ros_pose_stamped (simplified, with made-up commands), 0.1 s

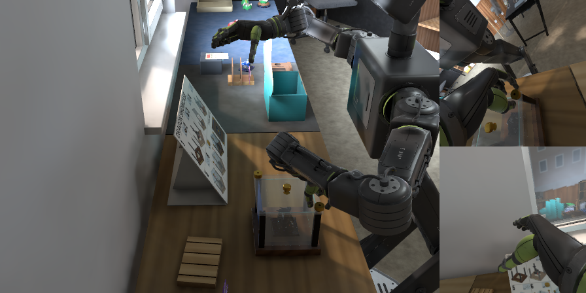R 455 -92 1277, 50 72 -47, 86 -36 35, 96, tips 15 -12 123, 21 106 124, 4 106 125, -13 107 122, -28 104 102. L 243 223 972, -1 -1 -100, 92 38 -1, 9, tips 2 -31 124, 27 -67 125, 7 -44 71, -10 -41 62, -22 -41 56. Camera 480 1144 1754, 1 -84 -54, -100 0 -2
right_pose: {position: {x: 0.4550, y: -0.0921, z: 1.2774}, orientation: {x: -0.663, y: -0.546, z: -0.493, w: 0.140}}
right_gripper: {position: 0.0960}
right_thumb: {thumb_x: 0.0149, thumb_y: -0.0120, thumb_z: 0.1231}
right_index: {index_x: 0.0211, index_y: 0.1056, index_z: 0.1242}
right_middle: {middle_x: 0.0039, middle_y: 0.1063, middle_z: 0.1253}
right_ring: {ring_x: -0.0125, ring_y: 0.1067, ring_z: 0.1216}
right_little: {little_x: -0.0281, little_y: 0.1044, little_z: 0.1022}
left_pose: {position: {x: 0.2428, y: 0.2227, z: 0.9721}, orientation: {x: -0.557, y: -0.831, z: 0.008, w: 0.001}}
left_gripper: {position: 0.0092}
left_thumb: {thumb_x: 0.0022, thumb_y: -0.0313, thumb_z: 0.1239}
left_index: {index_x: 0.0271, index_y: -0.0667, index_z: 0.1250}
left_middle: {middle_x: 0.0068, middle_y: -0.0444, middle_z: 0.0705}
left_ring: {ring_x: -0.0095, ring_y: -0.0415, ring_z: 0.0619}
left_little: {little_x: -0.0219, little_y: -0.0409, little_z: 0.0559}

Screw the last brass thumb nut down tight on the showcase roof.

right_pose: {position: {x: 0.4548, y: -0.0918, z: 1.2775}, orientation: {x: -0.662, y: -0.546, z: -0.493, w: 0.139}}
left_pose: {position: {x: 0.2426, y: 0.2228, z: 0.9721}, orientation: {x: -0.557, y: -0.831, z: 0.008, w: 0.001}}
left_gripper: {position: 0.0160}
left_thumb: {thumb_x: 0.0172, thumb_y: -0.0263, thumb_z: 0.1239}
left_index: {index_x: 0.0141, index_y: -0.0707, index_z: 0.1250}
left_middle: {middle_x: 0.0068, middle_y: -0.0444, middle_z: 0.0706}
left_ring: {ring_x: -0.0095, ring_y: -0.0415, ring_z: 0.0620}
left_little: {little_x: -0.0217, little_y: -0.0409, little_z: 0.0560}
